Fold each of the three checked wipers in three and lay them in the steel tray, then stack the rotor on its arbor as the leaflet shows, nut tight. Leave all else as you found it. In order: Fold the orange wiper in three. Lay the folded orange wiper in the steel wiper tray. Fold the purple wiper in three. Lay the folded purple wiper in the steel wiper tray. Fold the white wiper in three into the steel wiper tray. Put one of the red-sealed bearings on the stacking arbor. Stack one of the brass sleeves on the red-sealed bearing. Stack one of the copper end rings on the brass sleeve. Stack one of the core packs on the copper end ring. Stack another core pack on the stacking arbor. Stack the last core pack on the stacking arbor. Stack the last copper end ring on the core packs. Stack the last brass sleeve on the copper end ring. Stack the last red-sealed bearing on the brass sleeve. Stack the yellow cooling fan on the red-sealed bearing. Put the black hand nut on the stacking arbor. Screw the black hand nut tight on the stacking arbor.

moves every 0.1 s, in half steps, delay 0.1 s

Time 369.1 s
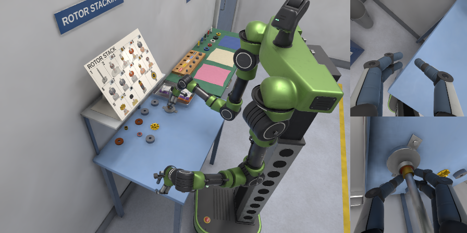C544 R493775558457586473516477404016t500481645i512519647m488509644e588737504 L485762390453588504486488598024t500521646i512480647m488480646e593737395

Rt500496500i500503500m500503500
Ri500501500
Rt500499500i500499500m500505501
R502496500t500498500i500502500m500509502
Rt500498500m500509502
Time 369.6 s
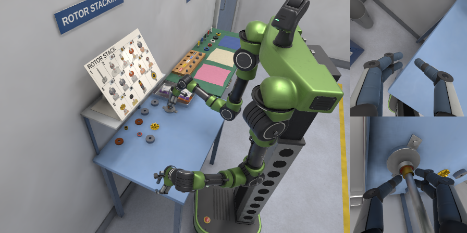C544 R493775558457586473516477404023t500478645i512521647m488514644e588737504 L485762390453588504486488598024t500521646i512480647m488480646e593737395

Rm500507502
hold
Rt500497500i500503500m500505501
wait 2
R502498498
hold
R502496498
hold
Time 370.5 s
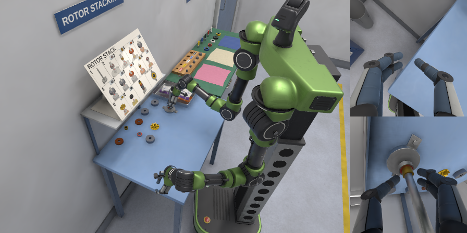C544 R494775558457586473516477404035t500473646i512526647m488526647e588737504 L485762390453588504486488598024t500521646i512480647m488480646e593737395

hold
hold
R506498501
R514498504
R525496506
R539494508
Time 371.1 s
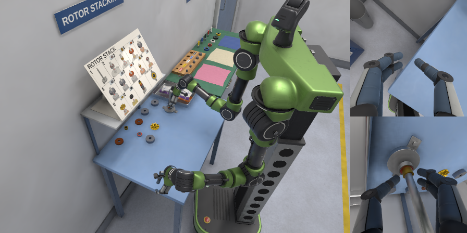C544 R495775559457586473516477404035t500473646i512526647m488526647e588737504 L485762390453588504486488598024t500521646i512480647m488480646e593737395

R556492503
R572490495
R577490484
R575490475t500498500i500502500m500502500
R547492457
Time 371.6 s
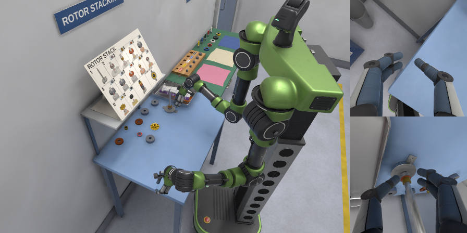C544 R507773558457586473516477404035t500473646i512526647m488526647e594737499 L485762390453588504486488598024t500521646i512480647m488480646e593737395

R514494435t500497500i500503500m500503500
R483494412
R466496395t500497500i500503500m500503500
R456498394502500500500
R451498401504500503500t500497500i500503500m500503500
